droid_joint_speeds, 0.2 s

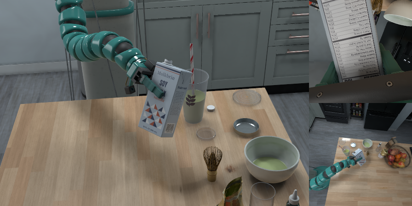R joints -45 14 17 19 25 -15 -30, 810 220 217, 80 54 -24, -58 63 -52, 57. Torso joints 757. Camera 1893 148 928, -83 3 -56, 6 100 -4

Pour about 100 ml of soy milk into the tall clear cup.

[0.05, 0.02, -0.10, -0.02, 0.45, 0.03, -1.04, 0.58, 0.000]
